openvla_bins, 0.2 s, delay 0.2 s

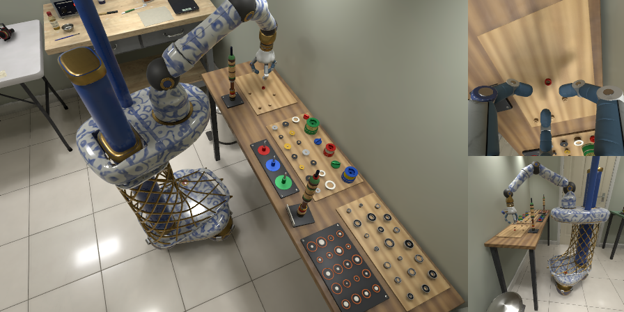R 146 -401 1405, -1 60 80, 91 34 -25, 45, tips 0 -31 133, 26 15 132, -27 15 132. Base. Camera 1760, -1 -59 -81

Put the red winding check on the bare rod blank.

129 136 131 128 128 128 81 128 128 128 128 128 128 128 128 128 128 128 128
